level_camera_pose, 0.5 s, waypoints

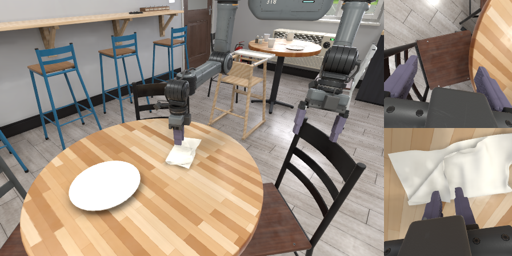R -52 510 748, 0 100 -1, -23 -1 -97, 24. L 358 360 559, -17 95 -26, -97 -11 23, 94. Base. Camera 1330, 0 52 85, 100 0 0
R487627437500600499477499403024 L589590390483595474403489523094 B500500500

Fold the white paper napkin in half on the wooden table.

R487634437499600496477496403018 L590590390
